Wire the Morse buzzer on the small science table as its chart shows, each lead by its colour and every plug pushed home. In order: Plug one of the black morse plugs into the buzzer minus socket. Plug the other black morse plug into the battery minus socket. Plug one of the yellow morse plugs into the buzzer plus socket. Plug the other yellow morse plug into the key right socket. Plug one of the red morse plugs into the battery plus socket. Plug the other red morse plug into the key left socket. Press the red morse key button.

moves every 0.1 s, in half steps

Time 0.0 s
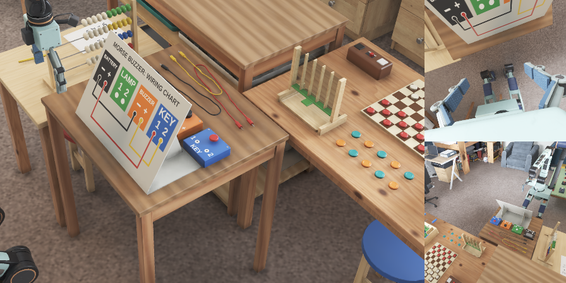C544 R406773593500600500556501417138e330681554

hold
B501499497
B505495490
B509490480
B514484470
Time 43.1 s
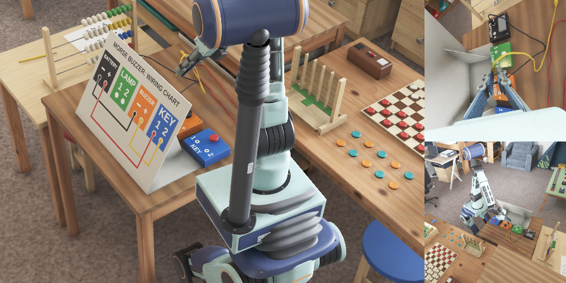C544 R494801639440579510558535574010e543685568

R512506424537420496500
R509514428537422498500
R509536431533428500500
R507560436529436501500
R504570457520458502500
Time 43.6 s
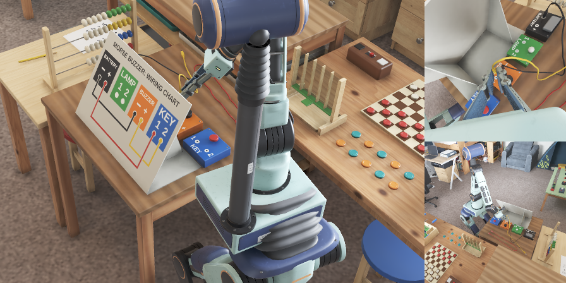C544 R496806622439579496501506600010e544685568

R502568480510480501500
R500550493e482518542
R502532499
R502516499
hold
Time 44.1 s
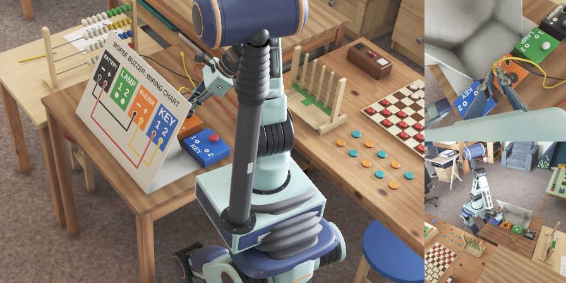C544 R497820617439579492487500599010e541689578

hold
hold
hold
hold
hold
R497510499500500504500
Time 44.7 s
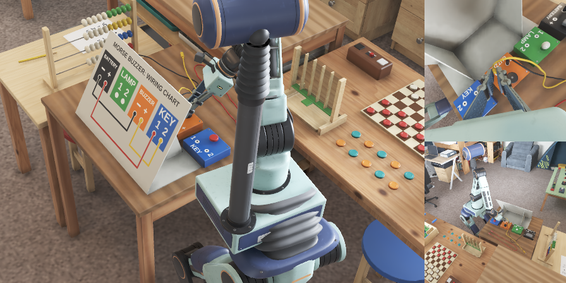C544 R497820617439579493487500599010e541689577

R497520499501500509500
R500520500500500507500
R502514499
R500514500
R500518500
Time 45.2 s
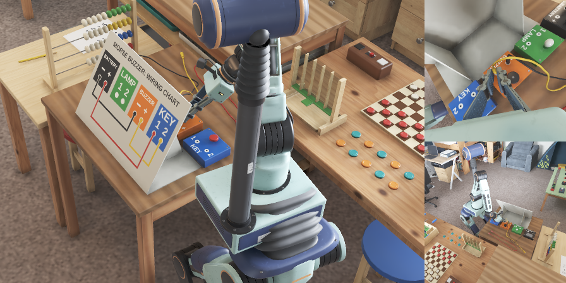C544 R497825617436577492487499599010e541692584

R500520500
R500522500
R500522500
R500520500
R500518500501500497500
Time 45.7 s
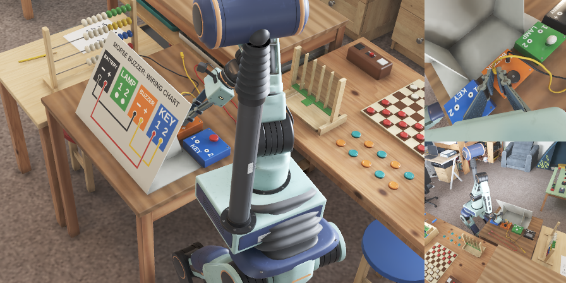C544 R497828617435576493487499599010e541694588

hold
R502508499
R500506500
hold
hold
R502504499501500497511
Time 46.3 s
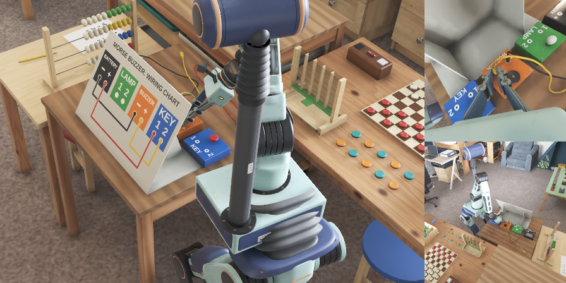C544 R497828617435576493487498599010e541694588

hold
R500502500
hold
R506488501
R515468502499500503500
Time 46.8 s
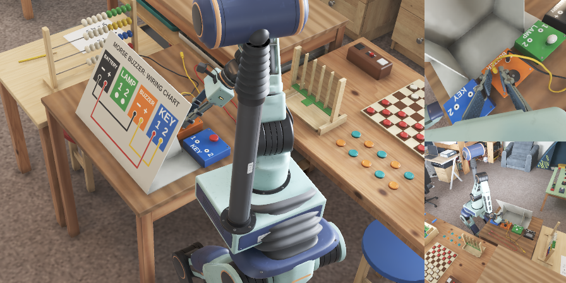C544 R497829617436577493487498599021e541694587

R528444506494508501500
R540424515486522497500
R539422525478540495500
R529436539467560492500
R514460548462572493500
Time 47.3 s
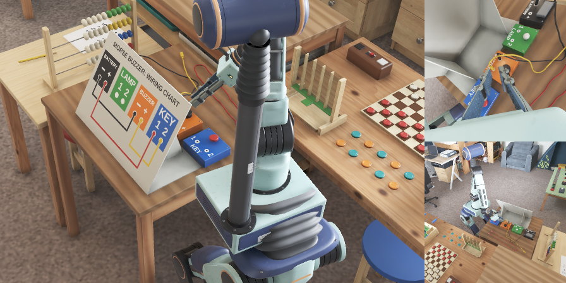C544 R506812622436577498510510599021e546686570

R502476553461578494500
R495486555461578498500
R491494557462580500500
R488498557464580503500
R486498556465580505500
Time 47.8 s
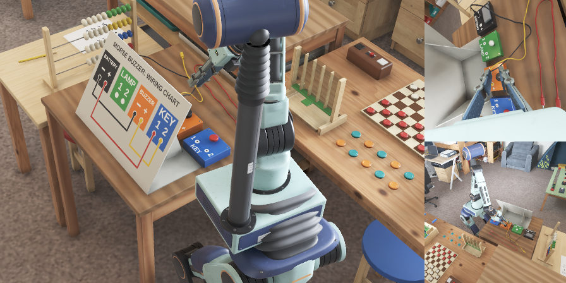C544 R505807636443581513571540559021e544685568

R487498558468582508500
R488498560469582510500
R488500557471582514500
R487500558472582515500
R487498558474580519500
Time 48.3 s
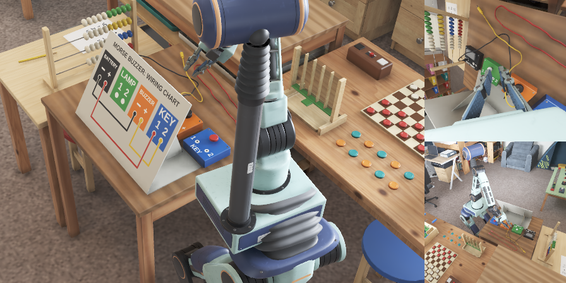C544 R501807653452583530580555474021e539686570

R488498560475582520500
R489500561477582524500e468510513
R488498560481582526500
R488498560482580528500
R489498561481580531500
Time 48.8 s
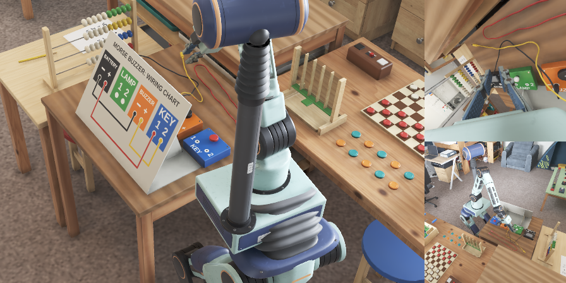C544 R498806670462581544524555420021e531689575

R489500561483578534500
R488500560486578535500
R490502560488580538500
R489504561489578540500
R489510559492578543500
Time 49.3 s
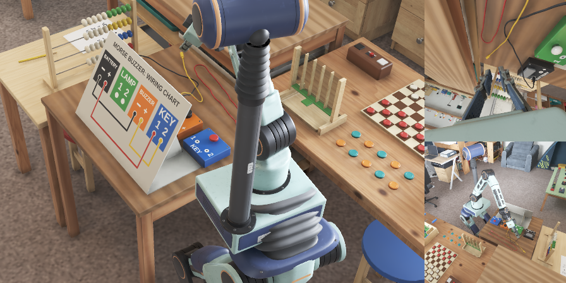C544 R495807685472578556454540421021e522695580

R490518556494576544500e468530527
R492530552496572543500e445542525
R491542550498564539500e421556521
R490548549501554535500
R493554542501536525500
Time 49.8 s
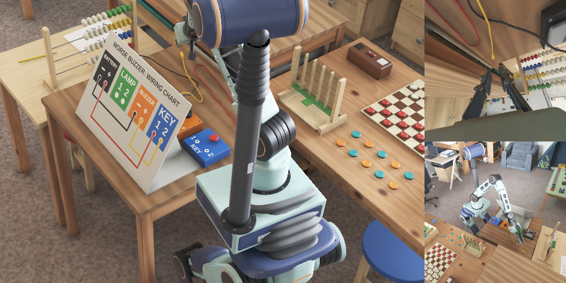C544 R493816699484573566406509467021e507707588

R495556534501518513500
R497544521
R499528513503502501500
R499512506
hold
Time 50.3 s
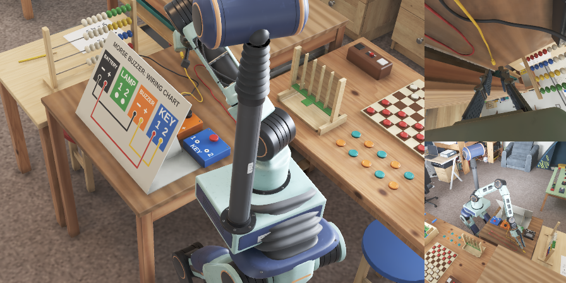C544 R491827705486571569402500480021e498718592

R500500500
hold
hold
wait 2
R499512510
R497524518
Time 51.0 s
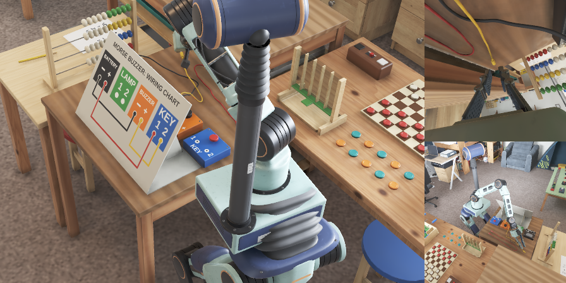C544 R491827706486571569402500480021e497719592

R499534524498502501500
R498534523
R497532518500502500500
R497530511
R500522504
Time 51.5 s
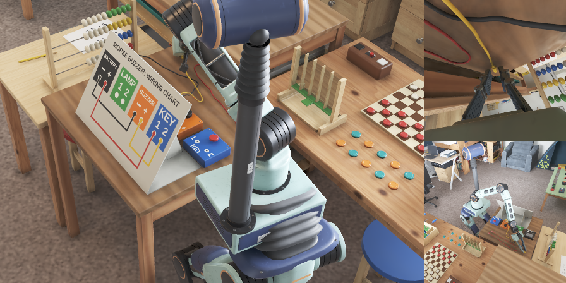C544 R491836711487571569402500481021e496727598

R499514503
hold
hold
hold
R498506501500500500490
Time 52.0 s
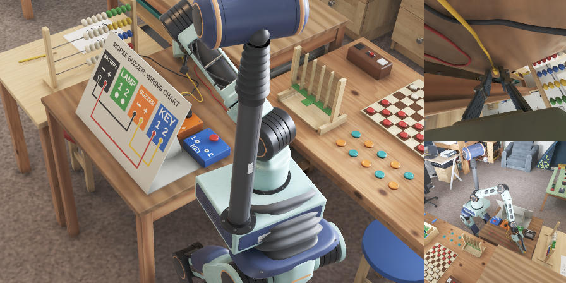C544 R491838711487571569402500482022e495729598

R498506501500500500490
R498506501500500500490
R500506500498500501485
hold
hold
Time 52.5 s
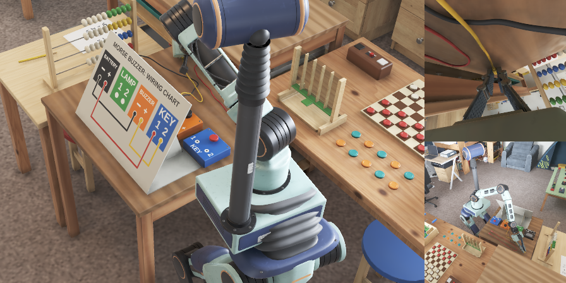C544 R491838712487571569402499482011e495729598

hold
hold
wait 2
R500480500
R502454499
R503432501497500499500
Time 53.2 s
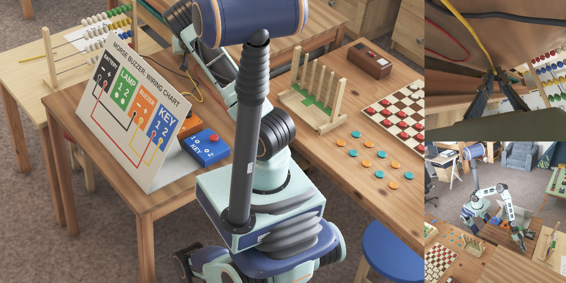C544 R491835712487571569402500482011e498725598

R500426500496500498500
R500428500495500496500
R500440500495498496500
R501446502494498494500
R501454497492498495500
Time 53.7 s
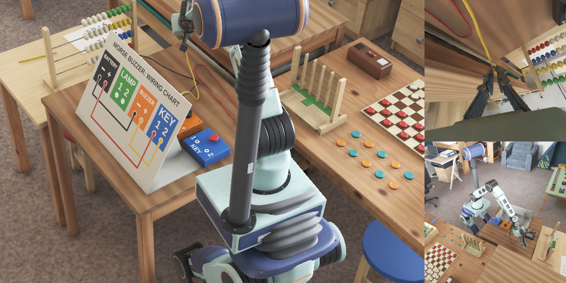C544 R491816712490575566402503482011e527709602

R497458495491498496500
R498460489490498495500
R502446466483498487500
R508438434471496480500
R513454404465494477500
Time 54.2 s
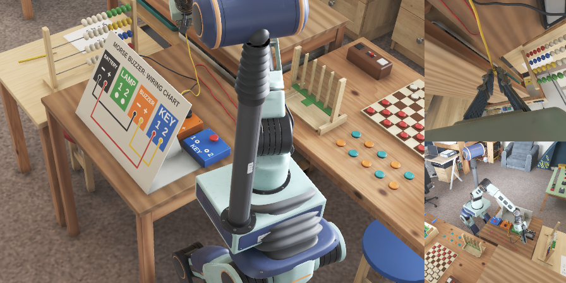C544 R492802704497584554403510479011e540704601

R514482387462492477500
R516498382462492477500
R519502380459494476500
R520502381457494477500
R520504381458492479500
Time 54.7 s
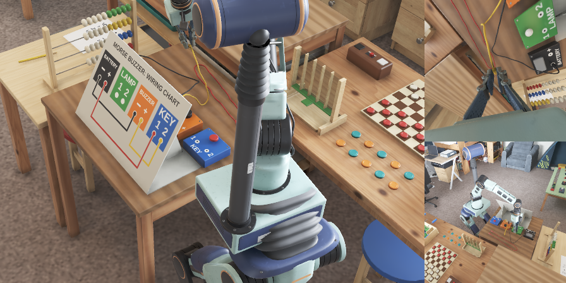C544 R497799672513597523408520466011e542699595

R520504381460492481500
R519504380458494482500
R519504380456494483500
R519506384456492483500
R523506382457492484500
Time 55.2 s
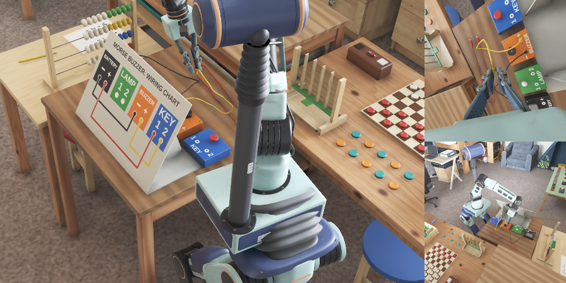C544 R502799641528595488415519451011e542698593

R522506380457494487500
R520504381457496487500
R519506384457496487500
R521512386458496489500
R522520387460496492500e511520529
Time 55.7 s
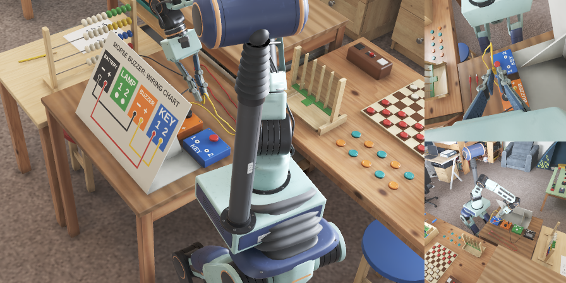C544 R507800612538583459419508441011e542699595

R518544401468498494500e514530541
R516566424478500495500e512544554
R508574453486500497500e515556561
R503566479e513552551
R500550493
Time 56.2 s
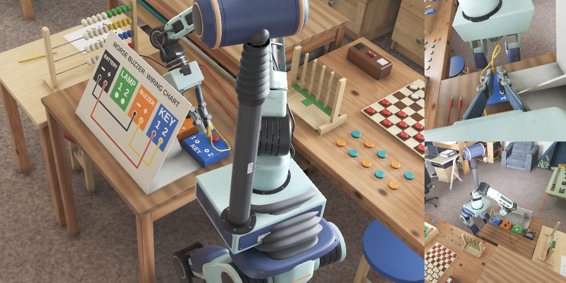C544 R511815592543570443421498439011e545710608

R499534498
R500516500
hold
hold
hold
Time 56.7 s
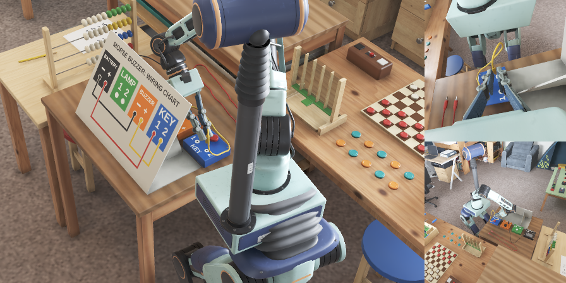C544 R511820592543570443421498439011e545713610

hold
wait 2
R499514503
R499526503499500498500
R498526501
R497518499
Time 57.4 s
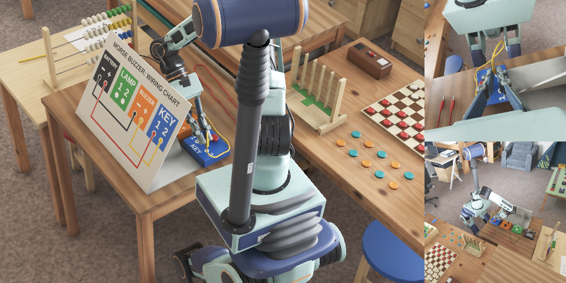C544 R511824592543569442421499439011e543716612

R500514500
R500516500
R500518500
R500520500
R500518500
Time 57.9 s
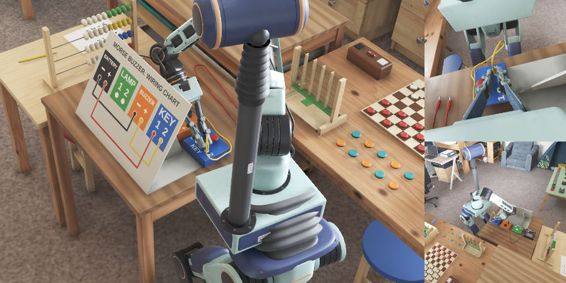C544 R511827592544569442421499439011e542718614

R500516500
R500516500
hold
R500508500
R500506500
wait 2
R500506500501500502511
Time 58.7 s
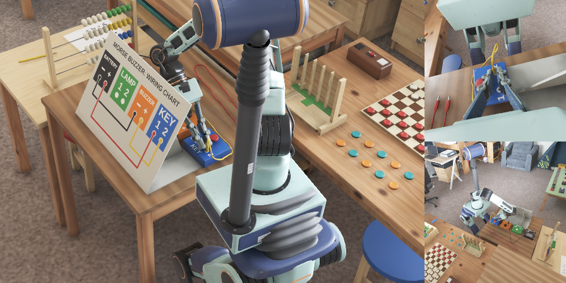C544 R511828592544569442421499439011e542719615

hold
hold
R500500500
R497488507
R490468518499500498500
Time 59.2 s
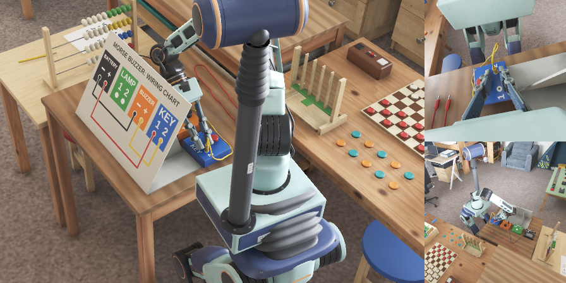C544 R511827593543569442421499439022e542719614

R485450533493492507500
R486442549483476522500
R495450553473460536500
R504466547465448546500
R511478545460440553500
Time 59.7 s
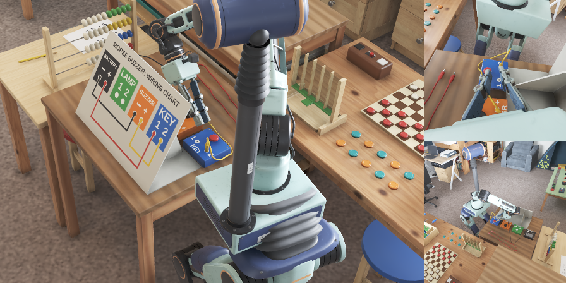C544 R509815605542569441450463422022e548720616

R517484542461438555500
R521490541461438555500
R523496540463440554500e549552526
R525498541461440555500
R527498540463438554500
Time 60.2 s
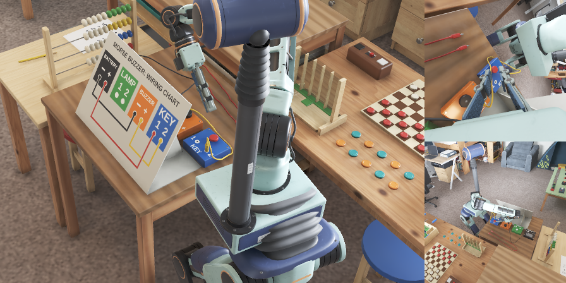C544 R515813616539569440524429434022e561732622

R527498540464438556500
R530500540464438556500e527530509
R530500540466440554500e512504500
R530498540465438557500e505494497
R530502540465438557500e503496498
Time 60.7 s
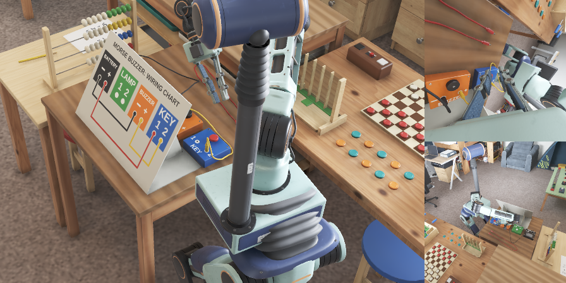C544 R523813628536570438584447489022e567738624

R532508539467438556500e504500500
R531514535468438555500e506506501
R534524531469438557500e510508501
R532536520473448547500e517522504
R529548505481464533500
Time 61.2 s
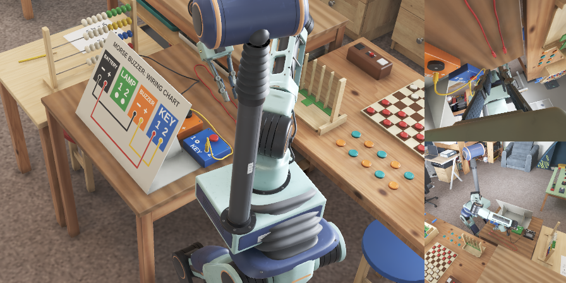C544 R531818635534570437591492541022e570741624

R521548496490478518500
R512538493
R506524494501498502500
hold
hold
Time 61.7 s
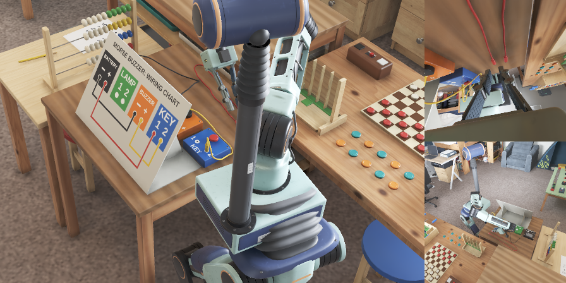C544 R534826634534570437587502549022e574746625

hold
hold
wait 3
R504512491
R507524481
R511532476
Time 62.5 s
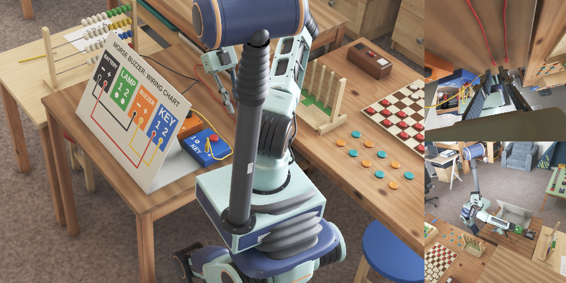C544 R535829632534570438587502549022e575746625

R510534478
R508534483
R505530490
R503522493
R501514497
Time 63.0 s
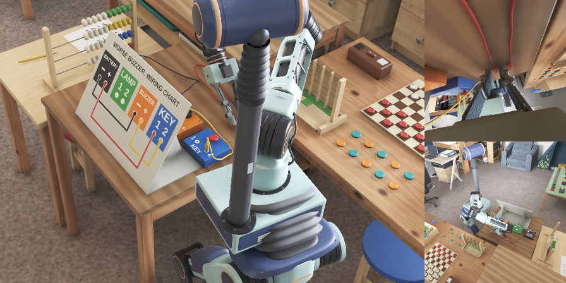C544 R537837628534570437587502549022e577749625

R500508500
hold
hold
R500504500501500502490
R500504500501500502490
R500504500501500502490
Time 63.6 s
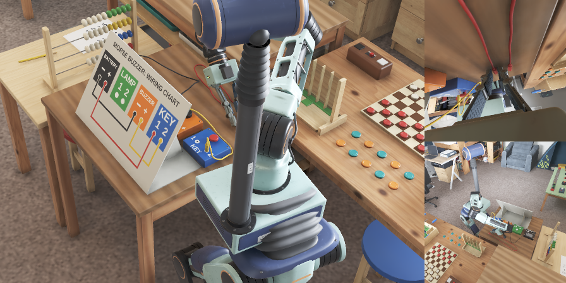C544 R537837628534570438587501549016e577750625

R499504498501500502488
hold
hold
hold
hold
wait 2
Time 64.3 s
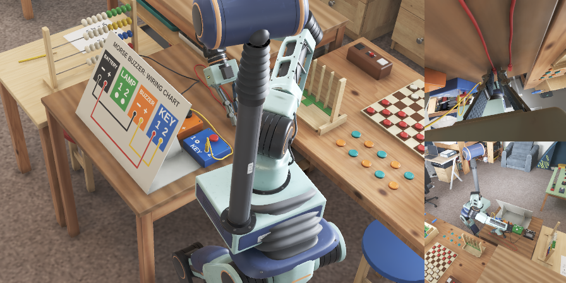C544 R537837628534571438587501549010e578749625

R499480498500500500500
R499454498
R500424500504500502500
R498404501507500507500
R487396506517500515500
